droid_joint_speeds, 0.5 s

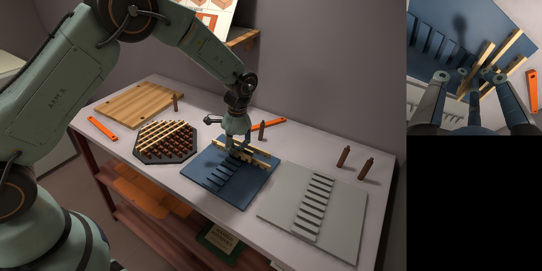R joints 19 39 89 4 46 -25, 517 -181 912, 0 1 -100, 100 6 0, 4, tips 0 -14 146, 5 5 146, -7 5 145. Torso joints 292. Camera -14 -469 1455, 61 48 -63, 60 -80 -3

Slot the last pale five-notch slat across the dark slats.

[-0.23, -0.21, 0.36, -0.02, -0.15, -0.78, 1.00, 0.000, 0.000, 0.000, 0.002, -0.002, -0.001, 0.000, 0.000, 0.000, 0.000]
